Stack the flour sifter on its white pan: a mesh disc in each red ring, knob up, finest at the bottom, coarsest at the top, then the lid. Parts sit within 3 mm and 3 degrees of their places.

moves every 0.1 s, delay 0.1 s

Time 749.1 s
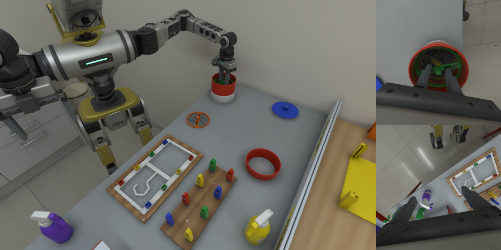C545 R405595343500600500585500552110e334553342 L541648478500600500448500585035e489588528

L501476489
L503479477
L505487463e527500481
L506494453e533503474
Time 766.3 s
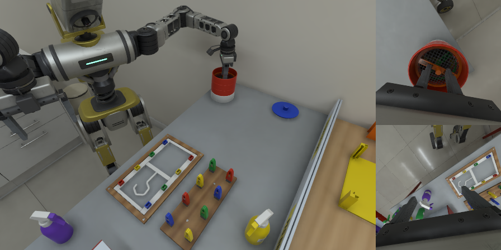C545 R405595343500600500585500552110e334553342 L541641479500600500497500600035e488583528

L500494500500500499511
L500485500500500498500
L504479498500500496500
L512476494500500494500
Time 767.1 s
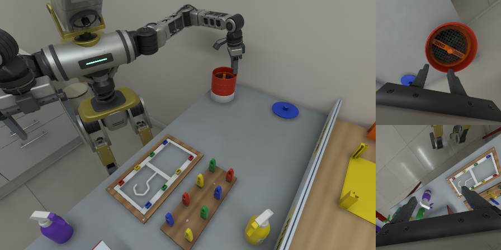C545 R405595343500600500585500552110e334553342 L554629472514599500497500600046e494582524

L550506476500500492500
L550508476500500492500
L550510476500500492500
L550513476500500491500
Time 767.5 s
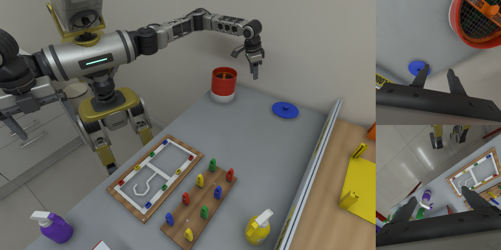C545 R405595343500600500585500552110e334553342 L576632462525597501497500600046e508583512

L549515476500500491500
L548517477500501491500
L547520478500500491500e519507462
L546523478500500492500e518507457
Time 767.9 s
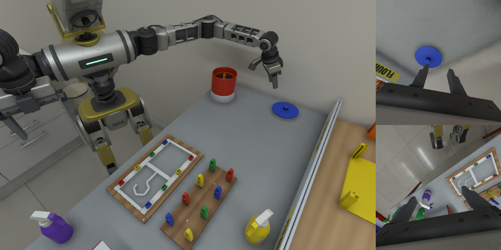C545 R405595343500600500585500552110e334553342 L598639453536593501498500600046e519586497

L542526480500500492500e513508457
L535528484500500491500
L524526490500500492500
L512522495500500494500
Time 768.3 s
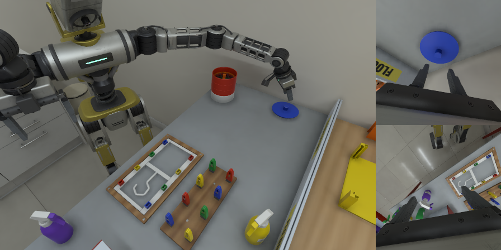C545 R405596343500600500585500552110e334552342 L614649445545589501497500600046e526590479

L505514499
hold
hold
L500500500
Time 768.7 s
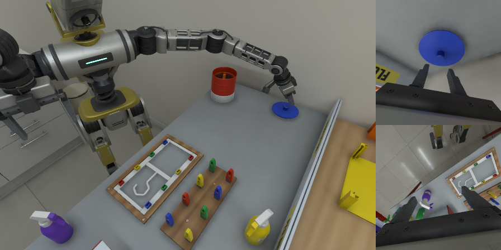C545 R405595343500600500585500552110e334552342 L617656444550587501497500600046e526593475

hold
L500505500
L500512500
L500517500
L500518499
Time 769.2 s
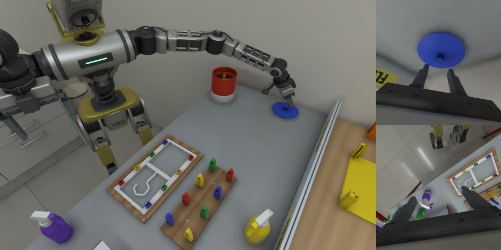C545 R405595343500600500585500552110e334552342 L617659444550587501497500600046e526594474

L500516499
L500511500
L500506500
hold
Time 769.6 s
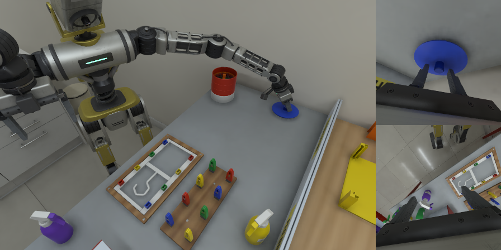C545 R405595343500600500585500552110e334552342 L617665444550587501497500600046e526597471

L500501500
L500500500500500500460
L500500500500500500460
L500500500500500500468
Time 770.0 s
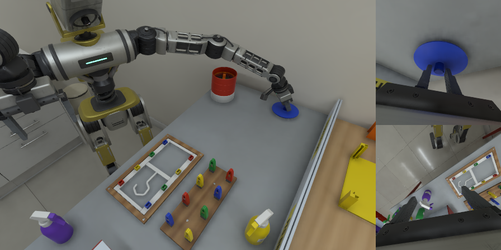C545 R405595343500600500585500552110e334552342 L617666444550587501497500600023e526598471

hold
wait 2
L499492501500499500500
L497482501500497500500
L493472504500495500500
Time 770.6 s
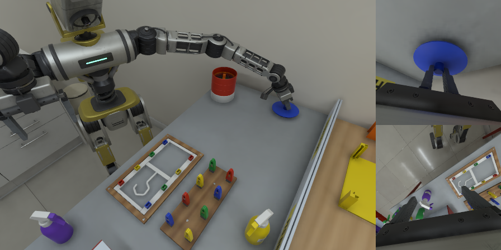C545 R406595343500600500585500552110e334552342 L617663444550587502496500600022e526597472

L487465507500494500500
L479462511500493500500
L472463514500493500500
L467465517500493500500
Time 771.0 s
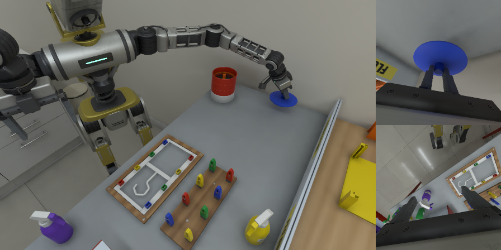C545 R405595343500600500585500552110e334552342 L609648448550587507486500599022e524590483

L464468518500493500500
L462472519500493501500
L461474520500493501500
L459477521500493501500
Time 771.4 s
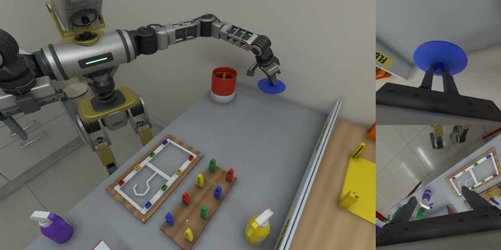C545 R405595343500600500585500552110e334552342 L593634455549586512476500597022e518585500

L458479521500493501500e480497530
L457481522500493501500e479499527
L457483522500493501500e478501526
L456486522500493501500
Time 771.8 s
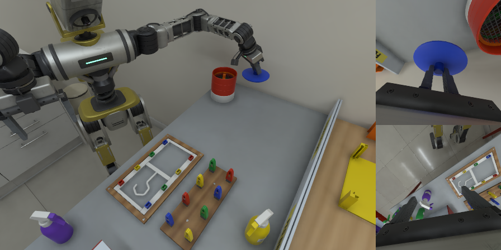C545 R405595343500600500585500552110e334552342 L574625464548586517466500594022e508584513

L455489523500493501500
L455493523500493501500
L455498522500493501500
L461506519500493501500
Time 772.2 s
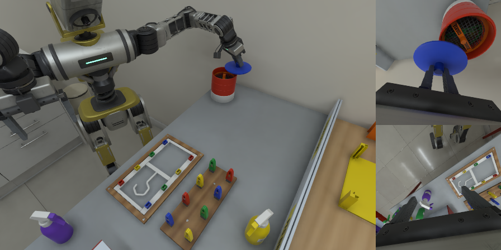C545 R405595343500600500585500552110e334552342 L556620473546586521457501590022e496584523

L470513515500493501500
L482515509500495501500e487502508
L492514504e494503503
L498508501500499501500
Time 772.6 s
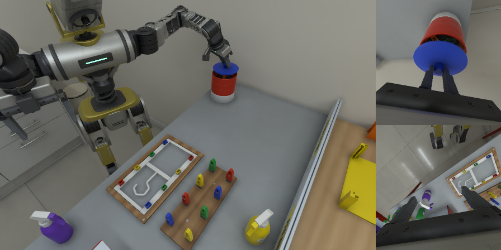C545 R405596343500600500585500552110e334552342 L543625479543587525448501586022e486584529

L499503500
L500501500500500500500
L500500500
hold
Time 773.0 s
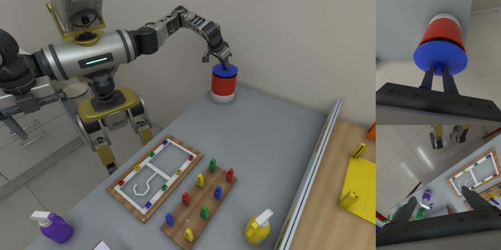C545 R405595343500600500585500552110e334552342 L542627479543587526448500585022e486584529

L500502500
L500505500
L500508500
L500509500
L500507500
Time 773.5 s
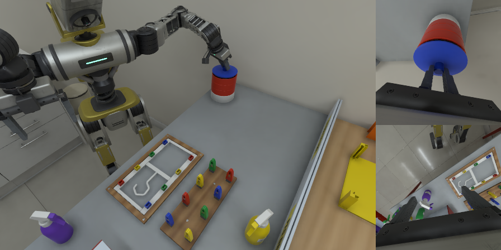C545 R405595343500600500585500552110e334552342 L542629479543587526448500585022e486584529

L500505500
hold
hold
L500501500500500500524
